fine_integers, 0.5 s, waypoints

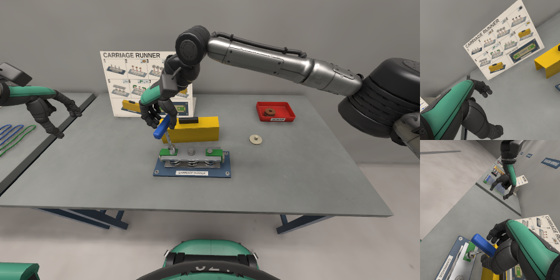R 429 142 1013, -1 0 -100, 14 99 0, 34, tips 15 24 124, 21 73 125, 4 73 125, -13 73 121, -27 75 109. L 426 418 1017, 0 0 -100, -99 -16 0, 72, tips 15 -3 124, 24 -90 125, 6 -90 125, -10 -40 66, -22 -39 59. Base. Camera 138 2 1288, 65 2 -76, 2 -100 0
42879,14240,101294,-2232,-31277,-52,3438,1533,2357,12379,2094,7296,12506,441,7294,12493,-1265,7309,12130,-2717,7548,10906,42637,41765,101698,23883,-20331,11,7187,1490,-317,12446,2366,-8994,12533,632,-9014,12526,-1003,-3993,6602,-2170,-3864,5932,0,0,0

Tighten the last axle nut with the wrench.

42909,14407,101286,-3678,-31140,-51,2827,1525,2529,12447,2095,6796,12574,443,6942,12507,-1265,6803,12130,-2718,7018,10906,42609,41751,101687,23884,-20332,11,7179,1495,-342,12448,2364,-9011,12532,629,-9031,12528,-1010,-3996,6617,-2131,-3894,5856,0,0,-3
